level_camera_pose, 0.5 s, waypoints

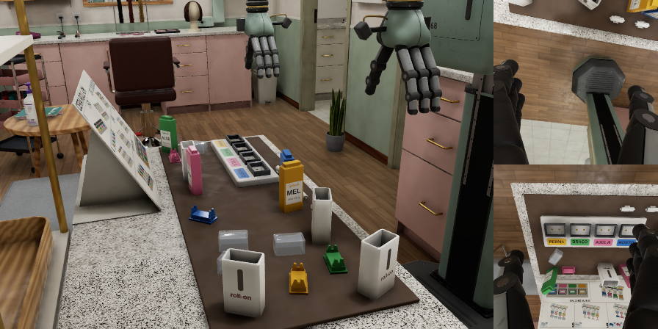R 26 210 1265, 0 100 0, 35 0 -94, 126, tips 0 -75 145, 23 74 147, 0 74 147, -23 74 147. L 262 187 800, 0 100 0, -35 0 94, 126, tips 0 76 145, 23 -74 147, 0 -74 147, -23 -74 147. Base. Camera 1231, -1 37 93, 100 3 0
R506553566500600500535500406126t500500500i500500500m500500500r500500500 L566547450500600500465500594126t500500500i500500500m500500500r500500500 B500500500

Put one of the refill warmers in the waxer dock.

R505553566500600500535500406126 L564548450500600500465500594126 B598503471
